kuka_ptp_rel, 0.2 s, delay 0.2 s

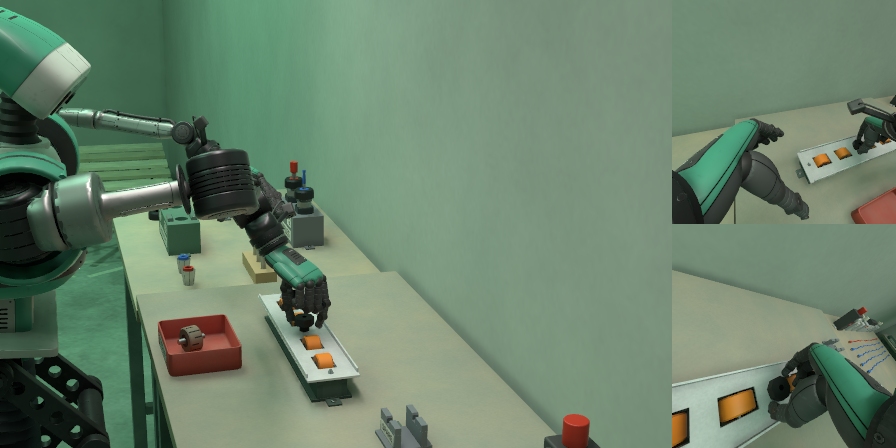R joints 106 11 -116 93 70 -89 128, 503 -27 75, 0 -1 -100, 72 -70 0, 27, tips 15 17 124, 15 76 126, 7 43 74, -10 41 65, -22 39 59. L joints 34 95 -35 120 112 -33 27, 458 254 193, 0 -64 -77, -100 2 -2, 96, tips 15 12 123, 21 -105 124, 4 -106 126, -13 -107 122, -27 -101 104. Torso joints 288. Base. Camera 89 -1733 796, 25 92 -30, 96 -26 1

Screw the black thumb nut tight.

R: PTP_REL {A1 2.21, A2 7.26, A3 -2.79, A4 4.53, A5 -4.14, A6 16.64, A7 -19.77}
R: GRIP(27.0)
L: PTP_REL {A1 0.10, A2 0.39, A3 -0.07, A4 0.21, A5 0.39, A6 0.18, A7 -0.17}
